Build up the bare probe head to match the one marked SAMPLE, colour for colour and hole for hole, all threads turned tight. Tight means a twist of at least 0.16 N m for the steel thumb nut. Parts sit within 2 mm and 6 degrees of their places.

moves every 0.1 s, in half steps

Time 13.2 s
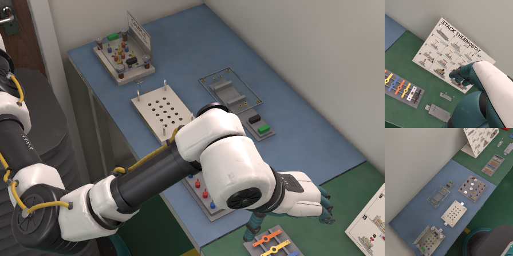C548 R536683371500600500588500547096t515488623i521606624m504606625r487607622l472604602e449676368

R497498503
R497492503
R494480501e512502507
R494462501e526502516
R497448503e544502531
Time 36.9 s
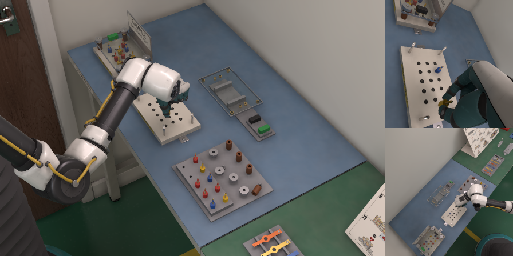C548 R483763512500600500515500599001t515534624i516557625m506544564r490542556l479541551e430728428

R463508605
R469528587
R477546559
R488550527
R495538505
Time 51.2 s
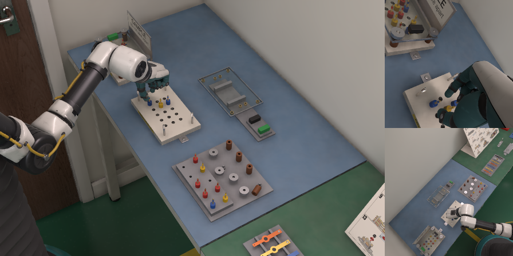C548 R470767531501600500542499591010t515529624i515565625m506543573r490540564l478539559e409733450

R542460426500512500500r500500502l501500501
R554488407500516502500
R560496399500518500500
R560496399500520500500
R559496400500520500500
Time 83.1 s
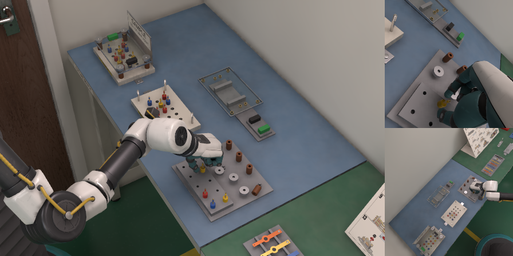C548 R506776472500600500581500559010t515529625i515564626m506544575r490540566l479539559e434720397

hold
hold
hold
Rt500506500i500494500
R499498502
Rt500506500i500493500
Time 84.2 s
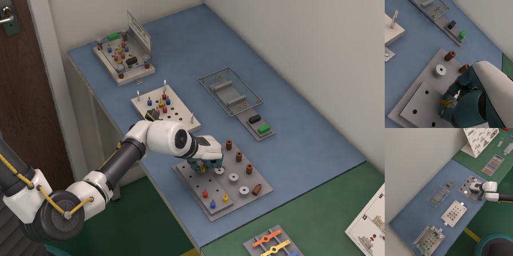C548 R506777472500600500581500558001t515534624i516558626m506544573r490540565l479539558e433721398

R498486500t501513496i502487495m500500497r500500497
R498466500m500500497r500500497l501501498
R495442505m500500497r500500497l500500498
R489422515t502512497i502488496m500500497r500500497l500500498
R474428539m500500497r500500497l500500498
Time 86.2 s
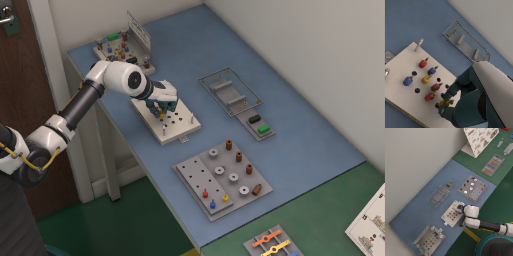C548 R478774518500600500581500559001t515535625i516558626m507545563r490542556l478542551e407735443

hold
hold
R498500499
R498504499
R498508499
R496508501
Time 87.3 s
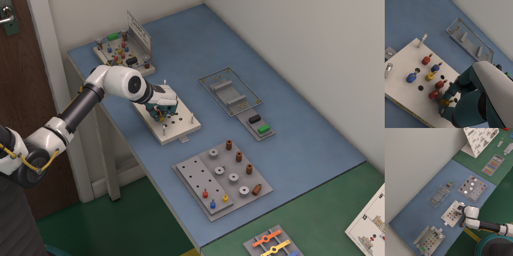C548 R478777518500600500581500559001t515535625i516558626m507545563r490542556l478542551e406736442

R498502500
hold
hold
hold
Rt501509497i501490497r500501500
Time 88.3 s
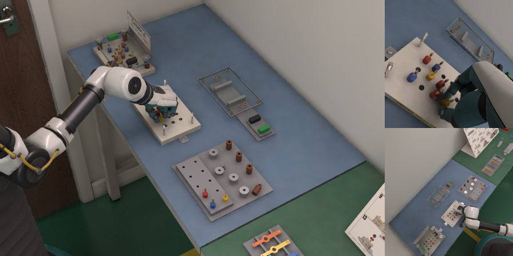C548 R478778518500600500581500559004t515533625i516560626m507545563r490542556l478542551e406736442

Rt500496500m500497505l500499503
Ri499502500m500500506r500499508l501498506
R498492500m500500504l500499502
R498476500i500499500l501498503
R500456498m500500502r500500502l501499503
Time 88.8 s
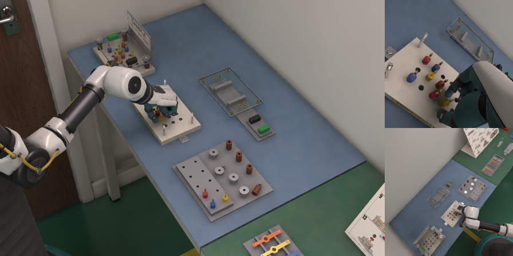C548 R478777518500600500581500559011t515528625i515566626m507543569r490540564l478540556e406736442

R505432486500502500500m500500502
R512424471500504500500r500500501l500500502
R525444441500508500500m500500502l500500501
R537474413498512500500m500500502
R545494397499516502500m499500502
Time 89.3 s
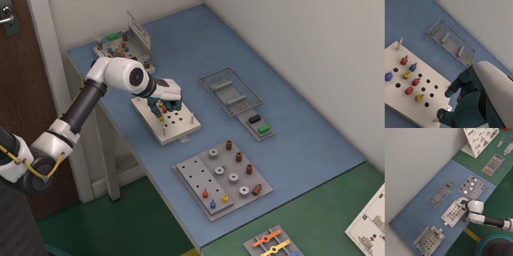C548 R482764508500600500583500555010t515528625i515565625m507543572r490540566l479539559e412736434

R547496394500516500500m499500502
R545496397500518500500m500501502
R545496397500518500500
R545496397500518500500m500501501
R545496397500518500500
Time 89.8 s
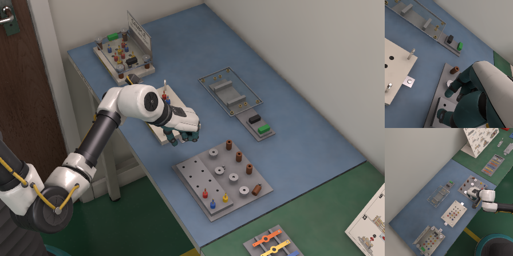C548 R494764482500600500591500542011t515528625i515565625m507544574r490540566l479539559e426728405

R545498397498518500500
R547498396498516500500
R546500401500514500500
R542502410500514500500
R528512436
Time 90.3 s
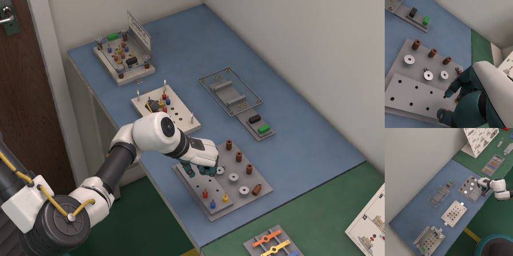C548 R506765457500600500595500530011t515528625i515565625m506544574r490540566l479539559e442702380

R516520463500506500500
R505518486
hold
hold
R500498500
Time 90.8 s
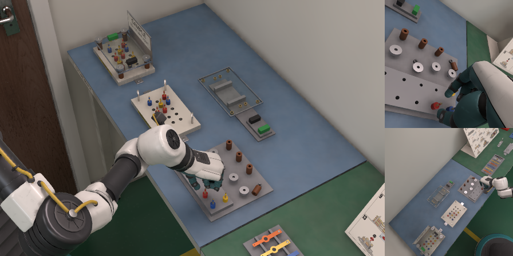C548 R508768452500600500596500527011t515528625i515565625m506544574r490540566l479539559e443699378

R500498500
R500508500
R500526502498500499500
R499540502
R499542504
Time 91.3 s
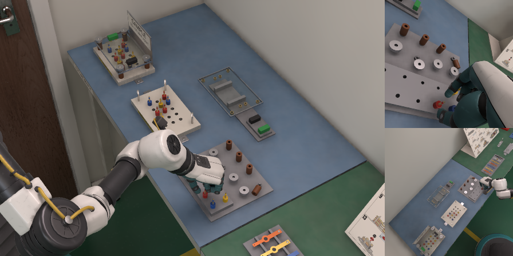C548 R508772452500600500596500527011t515528625i515565625m506544574r490540566l479539559e439706380

R499532502
R499516502
hold
hold
hold
R499496502t500505500i500495500
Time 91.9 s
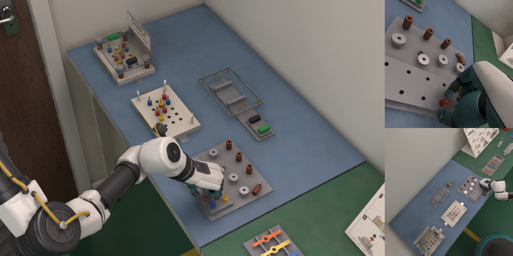C548 R508777452500600499596500527011t515529625i515565625m506544574r490540566l479539559e435711383

hold
R499496504t500505500i500495500
Rt500505500i501495500
R499498502t500505500i501495500
Rt500501500i500498500
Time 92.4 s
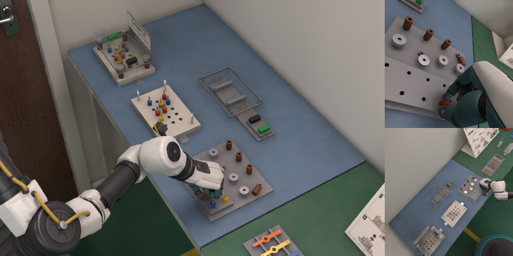C548 R508777452500600499596500527002t515534625i516559626m506544574r490540566l479539559e435711383

Rt501505498i501495498m500500499
Rt501509497i501491497m500500497r500500497l500501498
Rt502512496i502489496l501500497
R499494502t501511496m500500497r500500497
R499476502t501512496i502488496m500500497r500500497l501500498
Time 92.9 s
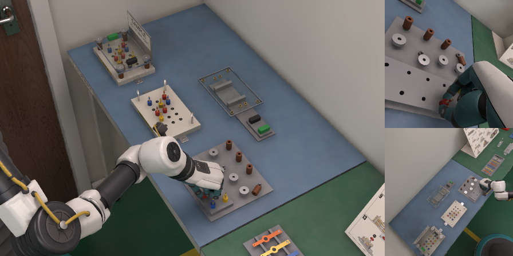C548 R508777452500600499596500527001t515535624i516558626m506544571r490540563l479539556e435711383

R497454503m500500497r500500497l500500498
R493430514500498500500m500500497l500500498
R486422528500496500500m500500497r500500497l500500498
R473440560500492500500
R461472585500488500500m500500497r500501497l500501498
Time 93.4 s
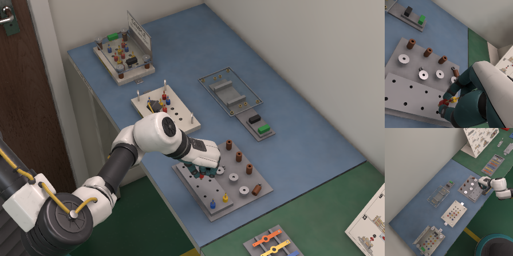C548 R505763459500600500595500531001t515535624i516558626m506544567r491540559l479539554e443702380

R451494606500484500500
R450498608498480500500m500500497l500501498
R450498610500480500500m500500497r499501499l500501499
R452498608500480500500
R451498606500480500500
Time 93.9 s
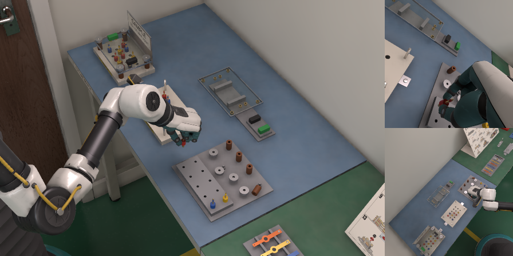C548 R493763485500600500589500545001t515535624i516558626m506544563r490541557l478541552e427728406

R451498606500480500500m500501499r500501499l500501499
R451498606500482500500
R451502604500482500500
R457520588500486500500
R467540567502490500500
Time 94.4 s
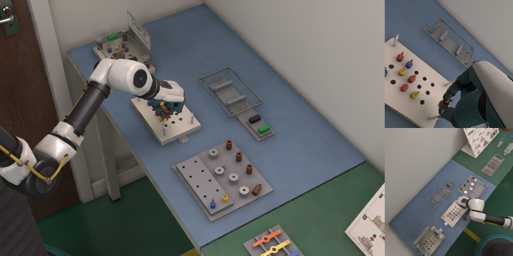C548 R482766510500600499582500558001t515535624i516558626m506545562r490542556l478542551e413735434

R482550535
R493546512
R498528500
R498510499500500500500
hold
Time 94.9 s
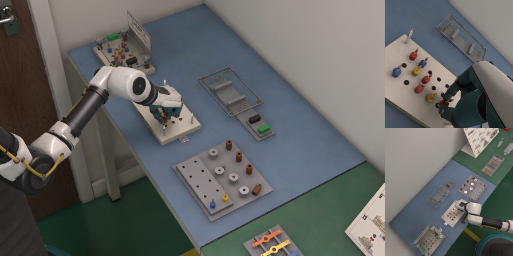C548 R481774512500600500581500559001t515535624i516558626m506545562r490542556l478542551e409736438

hold
hold
R498498500
R500502500
R500508500
R500510502t503511497r500501500
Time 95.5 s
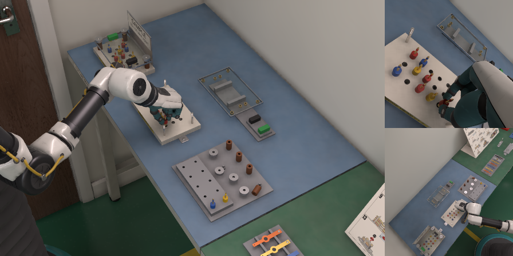C548 R481775512500600500581500559001t515535624i516558626m506545562r490542556l478542551e410736438

R500510500
R498508500
R498508499
R498508500
hold
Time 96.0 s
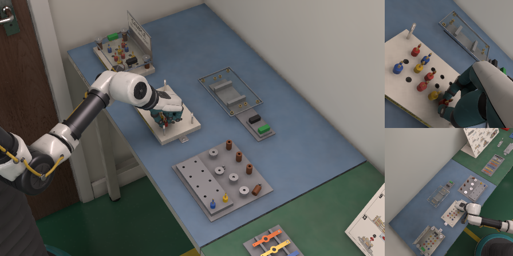C548 R481778513500600500581500559001t516535624i516558625m506545562r490543556l478542551e409736438

Rt501512496
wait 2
Rt500507498i501493498
Rt500501500i500499500
Rt500498500i500502500
Rt500496500i499504500
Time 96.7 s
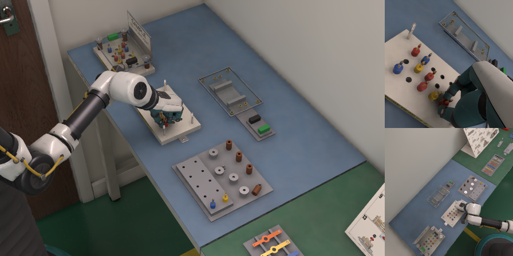C548 R481778513500600500581500559003t516534625i516559626m506545562r490543556l478542551e409736438

Rt500494500i499506500m500500502r500499501l500499501
Ri499506500m500497504r500498504
Ri500503500m500499505l501498505
Rt499500500m500499508r500499507
R496488501r500499505l501498504
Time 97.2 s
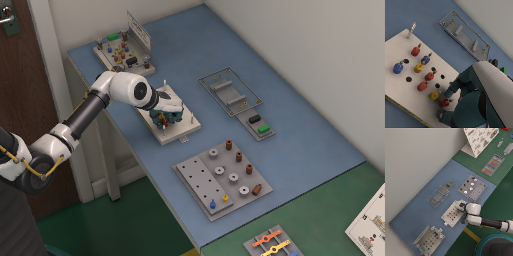C548 R481778513500600500581500559011t516528625i515565626m507544568r490541561l479540555e409736438

R496468501m500500505r500499504l500499505
R501446494500498500500r500500502
R510426481500492500500m500500502r500500502
R519430457500480500500
R532454427500462500500
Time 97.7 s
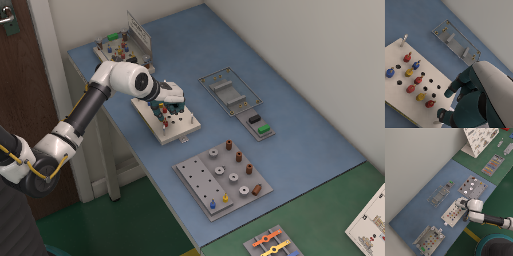C548 R482768510500600500579500561010t515529625i515565626m507543573r490540565l478539559e414735433

R541484404500448500500
R547496396500440500500
R544496397500438500500
R541496404500438502500
R538496409500438502500
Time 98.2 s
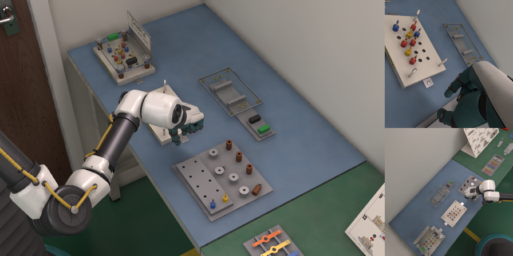C548 R493764487501600499544500590010t515529625i515565626m507543574r490540566l478539560e439717397

R539496413500440502500
R541496412500442500500
R543496414500444500500
R543496412500444500500
R542496410500444502500
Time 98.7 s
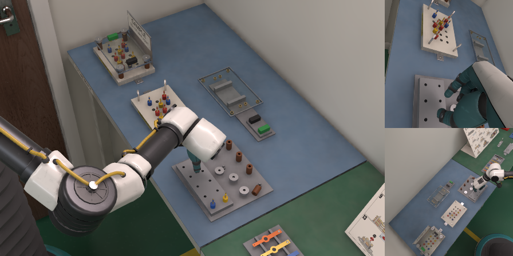C548 R504765463501600499491501600010t515529625i515565626m507543574r490540566l478539560e455690386

R542496408502446501500
R540498410502450501500
R527512432500464500500
R513524458500478500500
R502522483498490500500
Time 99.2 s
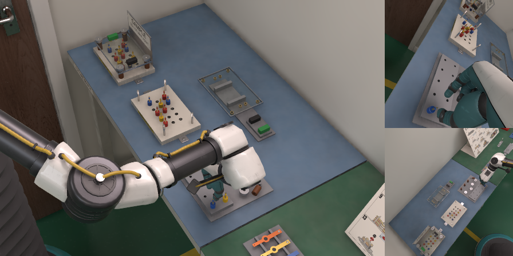C548 R513767445500600501458499591010t515529625i515565626m507543574r490540566l478539560e457692393

hold
hold
hold
R496496499
hold
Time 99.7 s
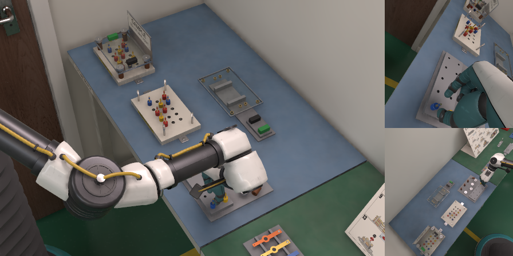C548 R513768444500600500456500590010t515529625i515565626m507543574r490540566l478539560e457694395

R498506500
R496524501
R496538501
R496542499
R496532501
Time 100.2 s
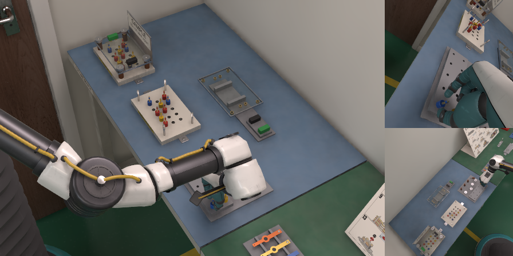C548 R513775444500600500456500590010t515529625i515565626m507543574r490540566l478539560e456699399

R496514501
hold
hold
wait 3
R496494499
hold
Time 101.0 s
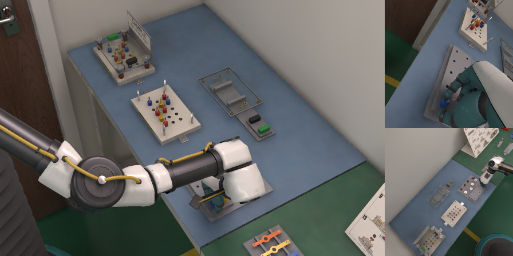C548 R513777444500600500456500590010t515529625i515565626m507543574r490540566l478539560e456700401

hold
hold
R497496503t500506500i500494500
hold
R497496503t500506500i500494500
Rt500506500i501493500
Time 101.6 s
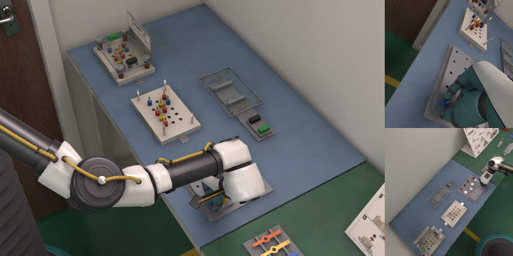C548 R513777444500600500456500590003t515534625i515560626m507543574r490540566l478539560e456700401

Rt500502499i500497499
Rt500506498i501493498r500500499l500501499
Rt501510496i502489495m500500497r500500497l501500497
Rt501512496i502488496l501501497
Rm500500497r500500497
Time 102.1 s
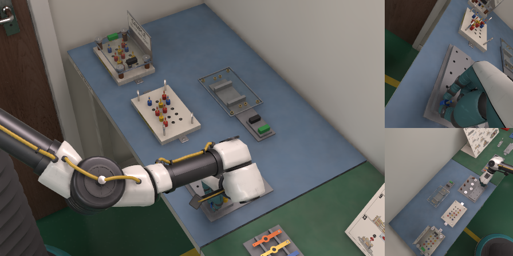C548 R513777444500600500456500590001t515535624i516558626m507544572r490540564l479539558e456700401

R498492500t501512496i502488496m500500497r500500497l501501497
R498476500m500500497
R496454501m500500497r500500497
R492428510500502498500m500500497r500500497l500500498
R486418526500504500500
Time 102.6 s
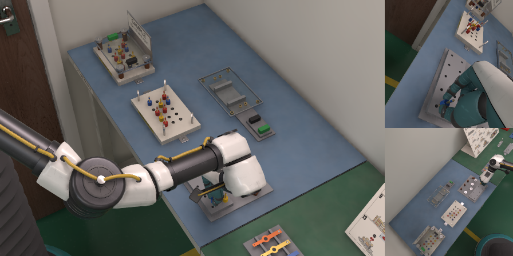C548 R513770445500600500457500590000t515536624i516558626m507544567r491540560l479540554e457695395

R475438557500510500500m500500497r499501497l500500498
R463470587502516501500
R457492605502520500500m500500497l500501499
R456496611502522500500
R456496611500524500500
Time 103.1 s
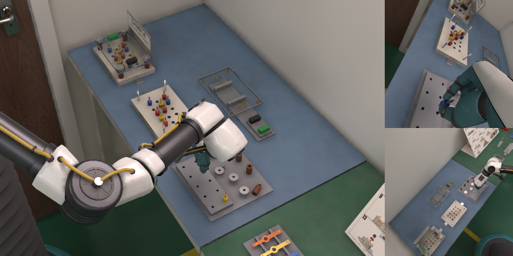C548 R506763462500600500467500594000t515536624i516558626m507544564r490541557l479541552e455695393

R457496607500526500500t502511497m500501499r500502499l500501499
R456498609500528500500
R458498609500526500500
R456498609500526500500
R458496609500524500500
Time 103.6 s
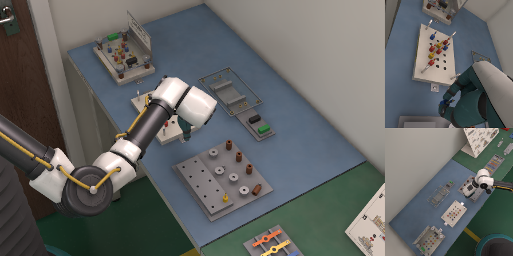C548 R495763491499600500490500599001t515536624i516558626m507545563r490543556l478542551e446714408

R457496607501524498500
R460500602501522498500
R465520586500516498500
R472540566500512500500
R484550537
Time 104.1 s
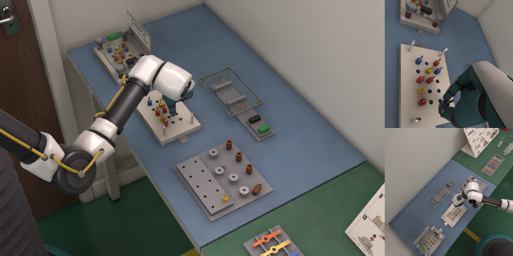C548 R487765512500600500505500600001t515536624i516558626m507545563r490543556l478542551e433726431

R493546514
R498528500500500498500
hold
hold
hold
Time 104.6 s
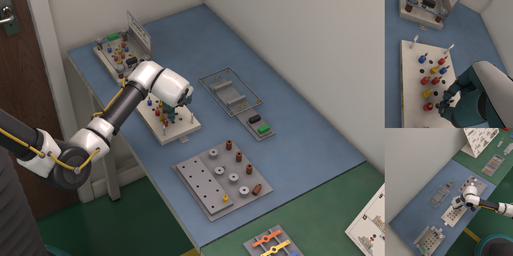C548 R486773515500600500507500600001t515536624i516558626m507545563r490543556l478542551e431728434

R498500499
R498504499
R498508499
R498508500
R498508500
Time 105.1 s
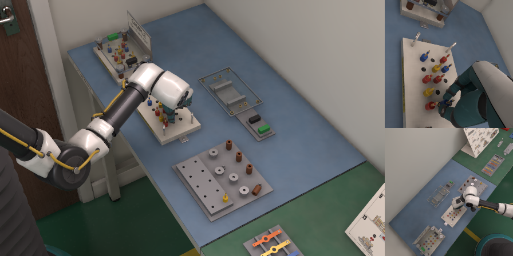C548 R486775515500600500507500600001t515536624i516558626m507545563r490543556l478542551e430728435

R498508500
R496508501
R498508499
R498504499
R498502499
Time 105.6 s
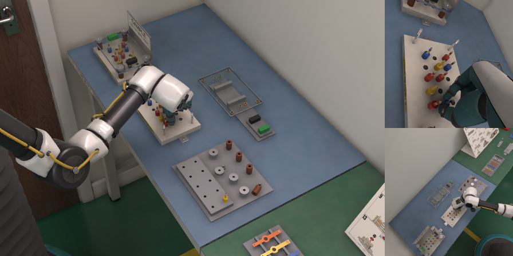C548 R486778515500600500507500600001t515536624i516558626m507545563r490543556l478542551e430728435

hold
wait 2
Rt501506498i501494498
Rt500501500i500499500
Rt500498500i500502500
Rt500496500i499504500
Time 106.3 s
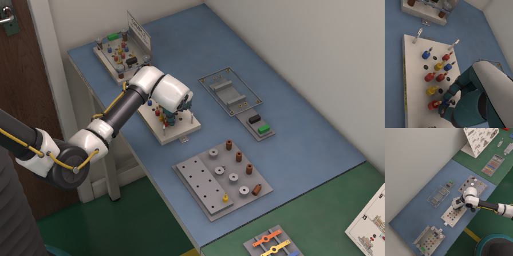C548 R486778515500600500507500600003t515534625i516559626m507545563r490543556l478542551e430728435

Rt500493499i499507499m500500502r500499502l500499501
R498496500t500494500m500497504r500497503l501497503
Rt500497500i500503500m499499507r500498506l500499504
Rm499500504r500499504l500499503
R498484500i500499500m500500503r500500503l500501504
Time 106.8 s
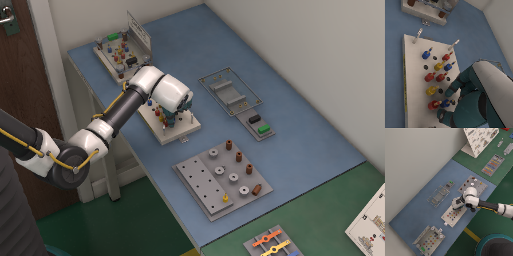C548 R486778515500600500507500600011t515528624i515566626m506543568r490540561l478540555e430728435

R498464500m500500502r500500502l501499504
R502442491500502500500r500500502l501499504
R509426475500508500500m500500502r500500502
R521434450500520500500m500500502r500500502
R537460423500532500500m500500502r500500502
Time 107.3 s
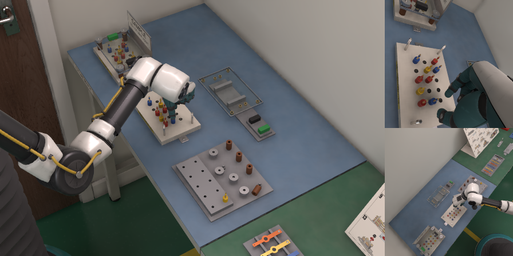C548 R488765511500600500513500599010t515529624i515565625m507543571r490540564l479539559e434726428

R547486403500544500500m500500502r500500502
R553496395500550500500m500500502
R551498395500554500500
R552496397500556500500m500501502
R552498397500558500500
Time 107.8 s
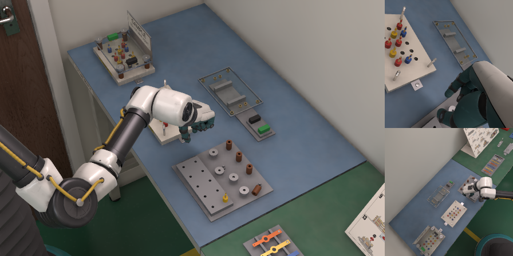C548 R499764489500600500548500588010t515529624i515565625m507543573r490540566l479539559e440718402

R552496397500558500500
R552498397500558500500
R552498397500556500500
R550498400500552500500
R551498402500548500500
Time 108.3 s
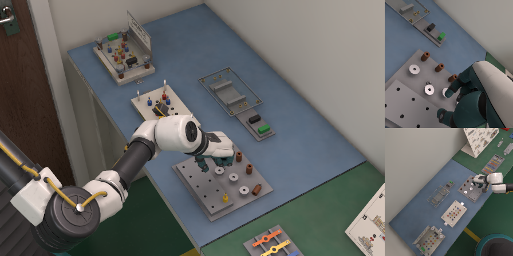C548 R514764461500600500585500553011t515529624i515565625m507544574r490540566l479539559e446701383

R542506418500538500500
R526520446500524500500
R512524473498512500500
R502514491
hold
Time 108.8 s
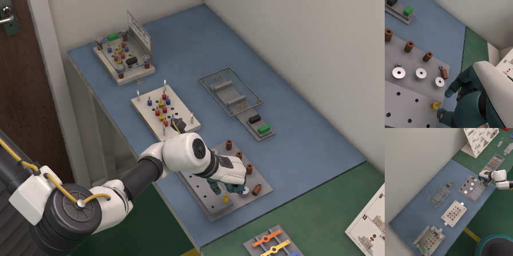C548 R520768449500600500593500536011t515529624i515565625m507544574r490540566l479539559e447696380

hold
hold
hold
R500498502
hold
hold
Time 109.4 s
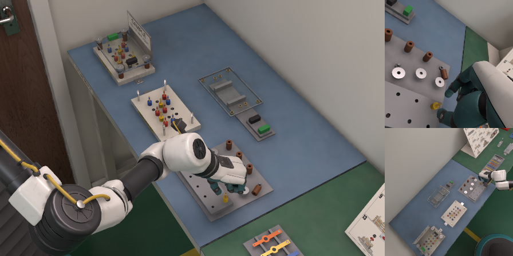C548 R520768449500600500593500536011t515529624i515565625m507544574r490540566l479539559e447697380

hold
R498516500
R498534500
R499544502
R499538504
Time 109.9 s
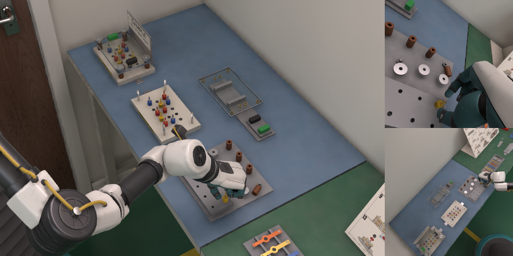C548 R520774449500600500593500536011t515529624i515565625m507544574r490540566l479539559e443704383

R499524502
hold
hold
hold
R496496501t500505500i501495500
R495496503
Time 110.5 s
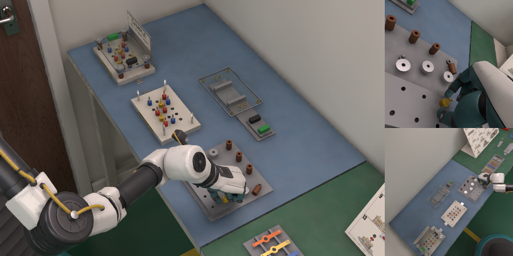C548 R520777449500600500593500536011t515529624i515565625m507544574r490540566l479539559e441708385

hold
Rt500504500i500495500
Rt500504500i500495500
Rt500504500i499500500
Rt500502499i500496499
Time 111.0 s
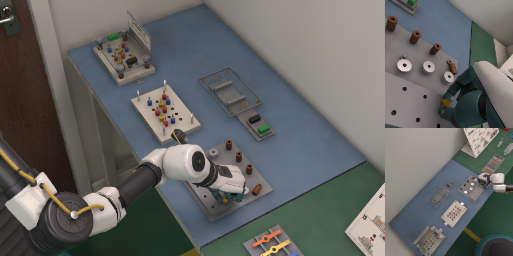C548 R520777449500600500593500536002t515535625i515560626m507544574r490540566l479539559e441708385

R498498500t500506498i501492497m500500498r500500498l500501499
Rt501510496i502487495m500500497r500500497l501500497
R498494500m500500497
R498476500t501511496i502488496m500500497r500500497l501500497
R497452503m500500497r500500497
